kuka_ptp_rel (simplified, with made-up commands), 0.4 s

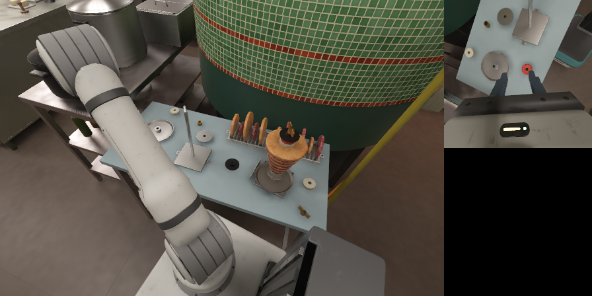R joints 20 41 84 -26 66 -42, 581 -282 1020, -27 -33 -91, -59 80 -11, 45. Torso joints 560. Base. Head -61 50. Camera -39 83 1587, 31 -56 -77, -88 -48 0

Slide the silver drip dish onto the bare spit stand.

PTP_REL {A1 1.01, A2 14.84, A3 -11.77, A4 -13.79, A5 -1.54, A6 -8.95}
